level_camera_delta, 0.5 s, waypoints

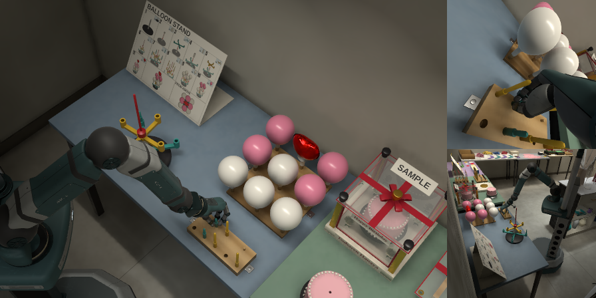R -17 1544 811, 6 98 -16, 84 4 54, 2, tips 15 37 124, 21 52 125, 4 57 125. Base. Camera 1597, 1 82 58, 100 -1 0

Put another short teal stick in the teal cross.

R499474500500500500498t501507498i500496499m501496499
